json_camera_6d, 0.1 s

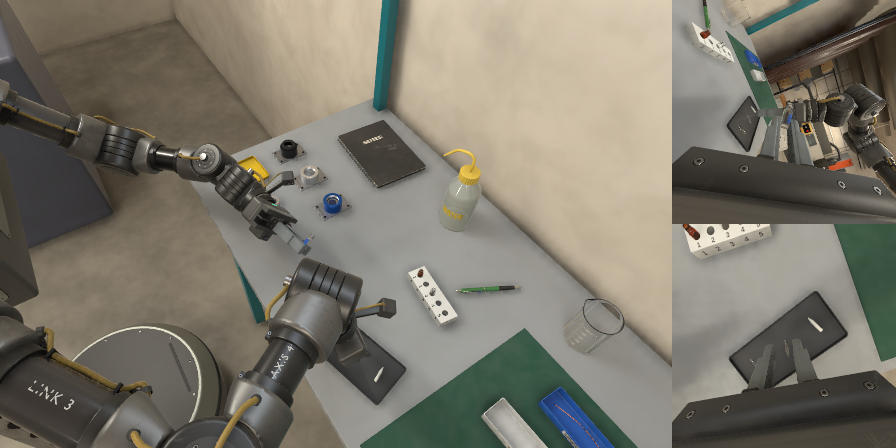R 37 218 797, 28 48 83, 39 74 -55, 24. L -66 44 831, 68 59 -44, -41 -19 -89, 11. Camera 822, 1 -60 -80
{"right": {"position": [0.037, 0.218, 0.797], "rotation": [0.877, -0.480, -0.017, 0.392, 0.737, -0.551], "gripper": 0.024}, "left": {"position": [-0.066, 0.044, 0.831], "rotation": [0.610, -0.784, -0.115, -0.413, -0.191, -0.890], "gripper": 0.011}}

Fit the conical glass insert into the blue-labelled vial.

{"right": {"position": [0.036, 0.223, 0.804], "rotation": [0.876, -0.481, -0.020, 0.393, 0.738, -0.549], "gripper": 0.024}, "left": {"position": [-0.066, 0.044, 0.830], "rotation": [0.608, -0.785, -0.118, -0.416, -0.188, -0.890], "gripper": 0.009}}
